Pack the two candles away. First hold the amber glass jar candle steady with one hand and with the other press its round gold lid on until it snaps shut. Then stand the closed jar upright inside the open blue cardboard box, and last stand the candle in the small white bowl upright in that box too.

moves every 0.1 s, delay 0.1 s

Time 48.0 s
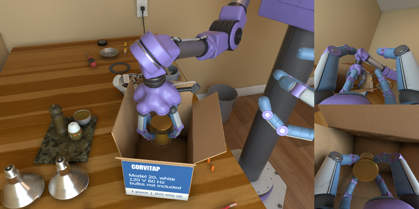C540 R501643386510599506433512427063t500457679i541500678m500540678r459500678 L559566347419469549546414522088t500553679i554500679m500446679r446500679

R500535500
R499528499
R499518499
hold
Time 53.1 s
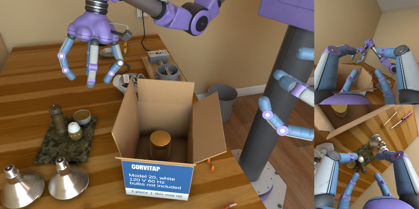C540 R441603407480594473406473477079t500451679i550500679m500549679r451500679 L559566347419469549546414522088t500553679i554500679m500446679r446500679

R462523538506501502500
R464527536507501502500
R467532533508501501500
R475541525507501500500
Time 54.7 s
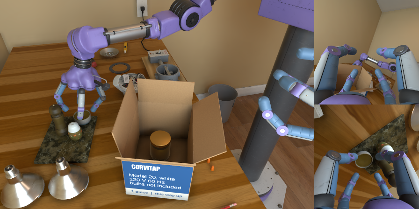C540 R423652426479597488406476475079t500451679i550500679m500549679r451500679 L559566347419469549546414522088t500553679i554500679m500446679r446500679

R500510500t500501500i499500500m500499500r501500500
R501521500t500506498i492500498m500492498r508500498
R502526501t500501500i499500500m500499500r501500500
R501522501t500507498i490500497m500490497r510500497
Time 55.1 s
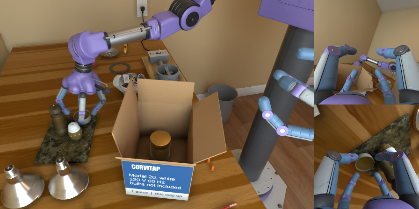C540 R424659426479597488406477475071t500454678i546500678m500545678r455500678 L559565347419469549546414522088t500553679i554500679m500446679r446500679

R501513500t500498501i502500501m500503501r497500501
R500505499
Rr495500502
hold
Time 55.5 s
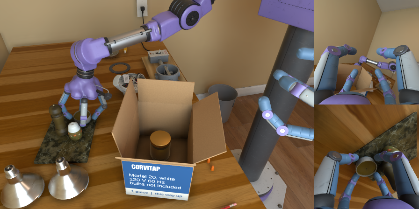C540 R424662426479597488406476475075t500453679i547500679m500547679r453500679 L559565347419469549546414522088t500553679i554500679m500446679r446500679

hold
Rt500505500i495500500m500495500r505500500
hold
Rt500505500r505500500
Rt500505500i495500500m500495500r505500500
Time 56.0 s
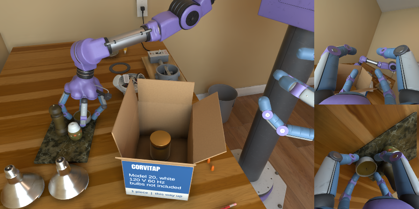C540 R424662426479597488406476475067t500457679i543500679m500543679r457500679 L559565347419469549546414522088t500553679i554500679m500446679r446500679

Rt500501500i495500500m500495500r505500500
Ri495500500m501500500r501500500
Rt500503499i497500499m500497499r504500499
Rt500509497i491500496m500490496r510500496
Rt500513495i485500493m500483493r517500493
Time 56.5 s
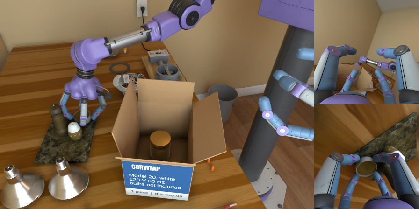C540 R424662426479597488406476475064t500458679i540500679m500542679r458500679 L559565347419469549546414522088t500553679i554500679m500446679r446500679

Rt500514495i483500493m500481493r519499492
hold
Rm499483494
hold
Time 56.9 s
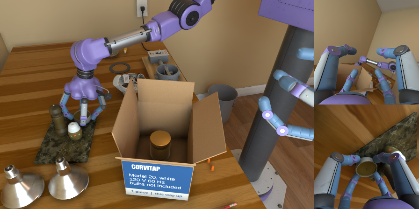C540 R424662426479597488406476475061t500460679i538500678m500540678r459500679 L559566347419469549546414522088t500553679i554500679m500446679r446500679

hold
R500488500
R500476500
R500461501
R500450500
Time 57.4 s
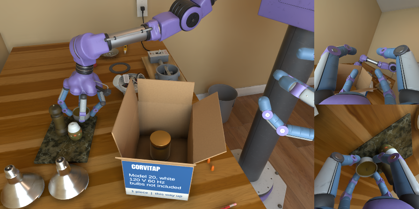C540 R424653426479597487406476475061t500460679i538500678m500540678r459500679 L559566347419469549546414522088t500553679i554500679m500446679r446500679

R503443498500498500500
R507442495499494500500
R516446490499486499500
R523449484498479499500
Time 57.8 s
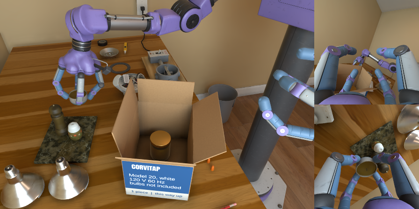C540 R427630423480597484409475467061t500460679i538500678m500540678r459500679 L559565347419469549546414522088t500553679i554500679m500446679r446500679

R530454478497473499500
R533458475497471500500
R534461473497471500500
R535462470498471501500
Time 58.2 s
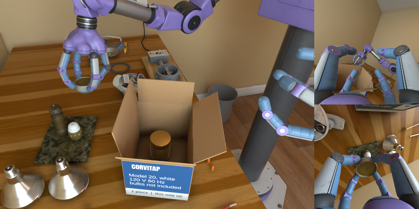C540 R441612413487596474429473435061t500460679i538500678m500540678r459500679 L559565347419469549546414522088t500553679i554500679m500446679r446500679

R536463468498472502500
R536465466498474503500
R536466465498475503500
R537469464499475504500
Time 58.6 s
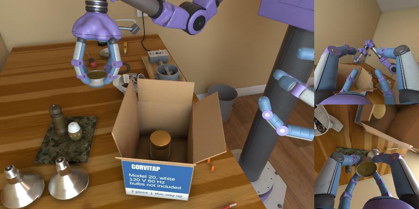C540 R458596398495594467464467413061t500460679i538500678m500540678r459500679 L559565347419469549546414522088t500553679i554500679m500446679r446500679

R539474463499474504500
R541481462500472503500
R543491462501470502500
R544501463502469502500
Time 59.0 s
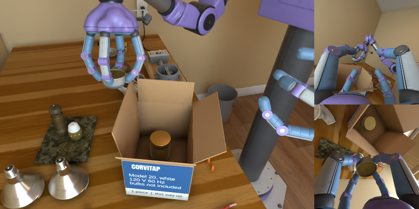C540 R473589384502594467498467406061t500460679i538500678m500540678r459500679 L559565347419469549546414522088t500553679i554500679m500446679r446500679

R544514466504469501500
R542524470505470500500i485500494m498483494r519500493
R540533473505472499500
R536539476504475500500
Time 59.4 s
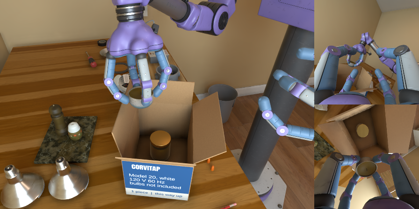C540 R491599371514596477539473412061t500460679i538500678m499540678r459500679 L559565347419469549546414522088t500553679i554500679m500446679r446500679

R530545480503479500500
R524550485503483500500
R514551491502490500500
R507549495500495500500
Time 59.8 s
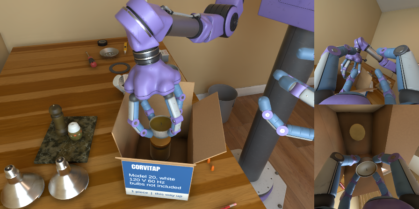C540 R502619364520597486560477424061t500460679i538500678m499541678r459500679 L559566347419469549546414522088t500553679i554500679m500446679r446500679

R501545499
R499541500
R498538500
R498538501
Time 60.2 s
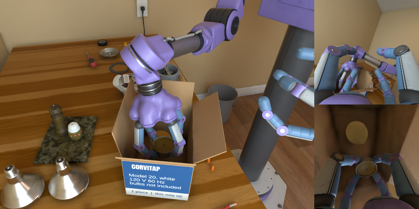C540 R503639364520597486562476425061t500460679i538500678m499540678r459500679 L559565347419469549546414522088t500553679i554500679m500446679r446500679

R498539501
R499539501
R499538500
R499537500
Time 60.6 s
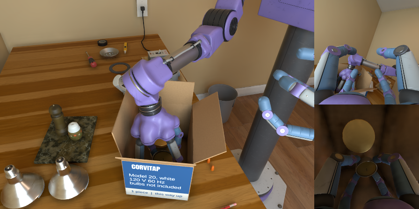C540 R503654364520597486562476425061t500460679i538500678m499540678r459500679 L559566347419469549546414522088t500553679i554500679m500446679r446500679

R498531500i485499495
R497524500
R498513500
hold
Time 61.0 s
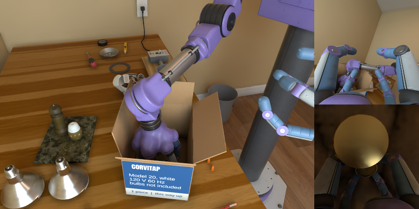C540 R503664364520597486562476425061t500460679i538500678m499541678r459500679 L559566347419469549546414522088t500553679i554500679m500446679r446500679

R499502500
hold
hold
hold
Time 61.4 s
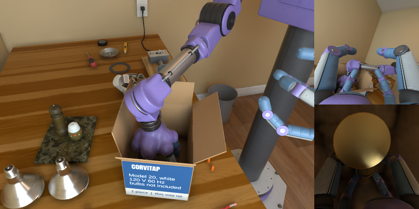C540 R502664364520597486561476425061t500460679i538500678m499541678r459500679 L559565347419469549546414522088t500553679i554500679m500446679r446500679

R500500500
hold
hold
hold
R500500500
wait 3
Rt500509496i490499496m499488496r514500495
Rt500503499i497500499m500496499r504500499
Rt500499500i501500500m500501500r499500500
Rt500497500i503500500m500503500r497500500
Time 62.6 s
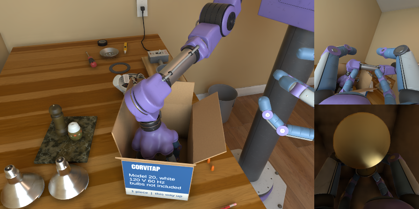C540 R502664364520597485561476425062t500459679i539500678m499541679r459500679 L559565347419469549546414522088t500553679i554500679m500446679r446500679

Rt500495500i506500500m500505500r495500500
Rt500494500i508500500m500506500r494500500
Ri506500500m500504500r496500500
Rt500498500m500501500
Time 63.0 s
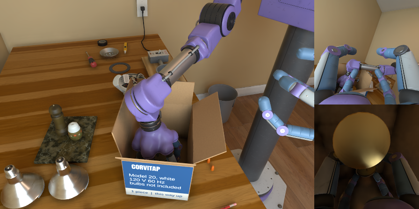C540 R503664364520597485561476425074t500454679i545500679m499547679r453500679 L559566347419469549546414522088t500553679i554500679m500446679r446500679

hold
hold
R500497501m501500500
R500488501
R500478500
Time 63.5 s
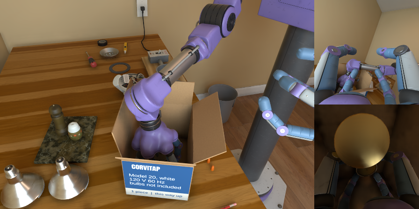C540 R502660364520597485561476425075t500452679i547500678m500547679r452500679 L559566347419469549546414522088t500553679i554500679m500446679r446500679

R500471499
R500467500
R501461500
R501455500
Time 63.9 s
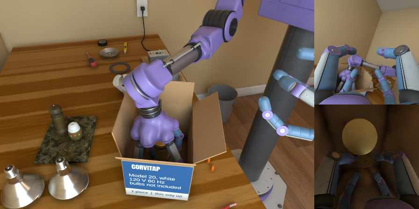C540 R502645364519597485561476425075t500452679i547500678m500547679r452500679 L559566347419469549546414522088t500553679i554500679m500446679r446500679

R501450500
R500447500
R499445500
R497445502501502500500
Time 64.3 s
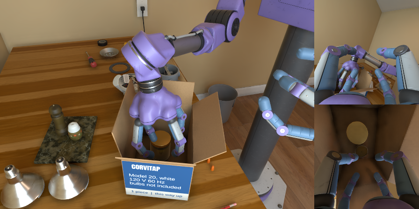C540 R502626364519597485561476425075t500452679i547500678m500547679r452500679 L559565347419469549546414522088t500553679i554500679m500446679r446500679

R492448506500506500500
R486450509499510499500
R479455513498514499500
R476461515497516499500
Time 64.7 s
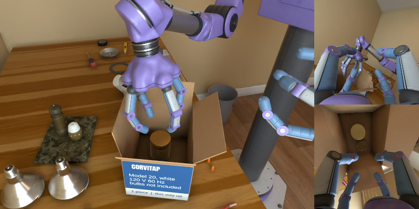C540 R497605368516597481550475417075t500452679i547500678m500547679r452500679 L559566347419469549546414522088t500553679i554500679m500446679r446500679

R479472514497515499500
R484483510498511499500
R491492505499506500500
R497497502500502500500
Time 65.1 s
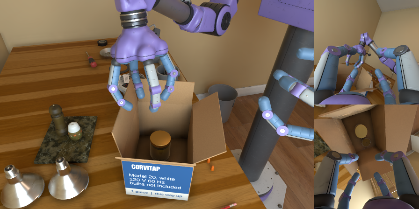C540 R490597372513596475536472411075t500452679i547500678m500547679r452500679 L559566347419469549546414522088t500553679i554500679m500446679r446500679

hold
hold
hold
hold
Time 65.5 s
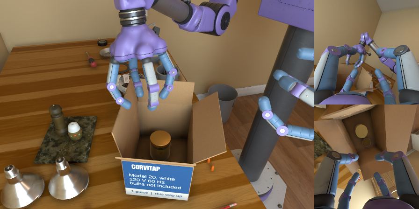C540 R490596372513596475536472411075t500452679i547500678m500547679r452500679 L559565347419469549546414522088t500553679i554500679m500446679r446500679

hold
hold
hold
hold
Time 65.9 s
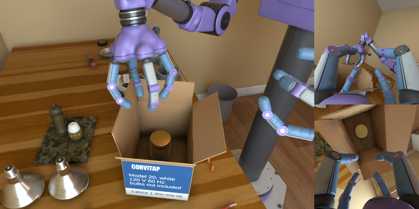C540 R490597372513596475536472411075t500452679i547500678m500547679r452500679 L559566347419469549546414522088t500553679i554500679m500446679r446500679

hold
hold
hold
hold
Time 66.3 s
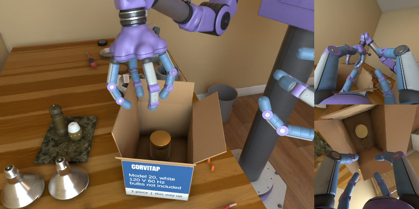C540 R490596372513596475536472411075t500452679i547500678m500547679r452500679 L559565347419469549546414522088t500553679i554500679m500446679r446500679

done
